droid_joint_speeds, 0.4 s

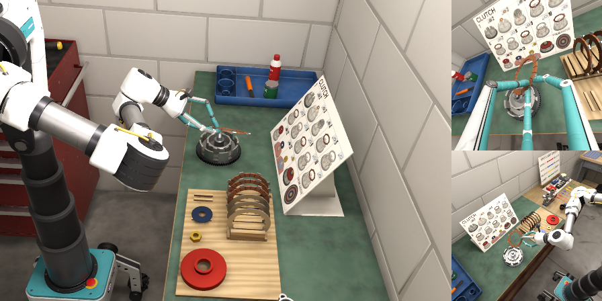R joints 69 15 -110 121 6 -90 -109, 529 139 179, 78 20 -59, -36 -64 -68, 11, tips 0 1 195, 14 11 200, -14 11 200. Torso joints 499. Base. Camera 531 -932 977, 2 77 -64, 100 2 7

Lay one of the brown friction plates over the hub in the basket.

[-0.38, -0.24, 0.01, -0.30, -0.48, -0.06, 0.63, 0.89, 0.000, 0.000, 0.000, 0.000, 0.000, 0.000, 0.000, 0.000, 0.000, 0.000, 0.000, 0.000, 0.000]
